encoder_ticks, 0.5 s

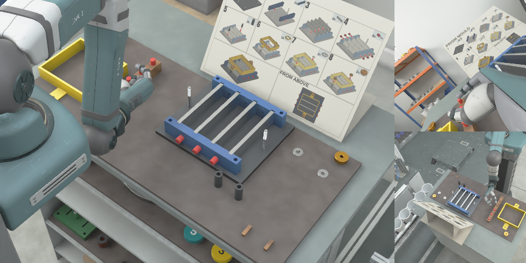R joints -18 90 114 -107 85, 489 180 108, 56 82 -14, 83 -56 0, 15, tips 15 26 125, 15 68 126, 6 43 75. Torso joints 876. Base. Camera -243 -623 1079, 52 42 -74, 63 -78 0
1838,3068,3348,827,3017,15,15,26,125,15,68,126,6,43,75,876,0,0,2048

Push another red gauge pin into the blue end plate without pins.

1838,3056,3360,826,3017,15,15,25,125,15,68,126,6,43,75,841,0,0,2048
